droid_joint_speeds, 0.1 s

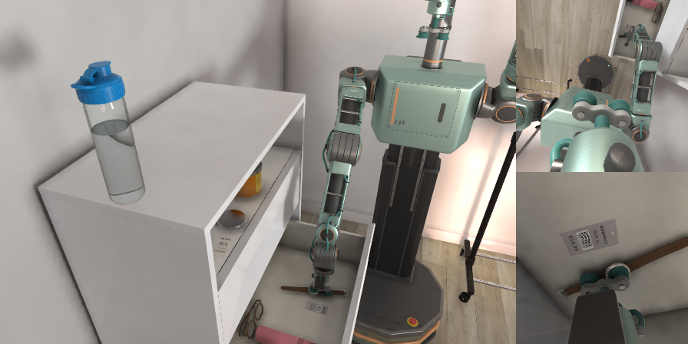R joints 82 -10 -7 66 -5 -16 8, 542 -193 706, 1 -2 -100, 7 -100 2, 0. L joints 164 4 55 75 -61 -108 114, 318 -10 1527, 0 0 -100, 0 -100 0, 40. Torso joints 786. Camera 1447 13 1794, -76 -36 -54, -41 91 -3

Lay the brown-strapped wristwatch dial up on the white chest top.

[0.23, -0.01, 0.01, 0.27, -0.03, 0.04, -0.01, 1.00, -0.01, -0.01, 0.00, -0.01, 0.00, 0.00, -0.01, 0.00, 0.000]
